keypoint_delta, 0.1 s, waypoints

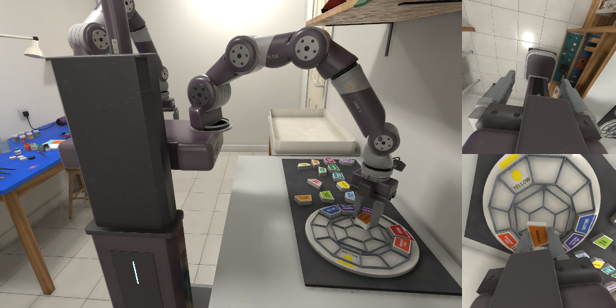R 350 437 588, -1 100 2, -60 -2 80, 36. L -297 319 1100, 0 100 0, 99 0 -11, 94. Base. Camera 1342, -1 38 92, 100 4 0

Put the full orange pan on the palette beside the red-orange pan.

R519504446490500502513501493 L500500500 B500500500
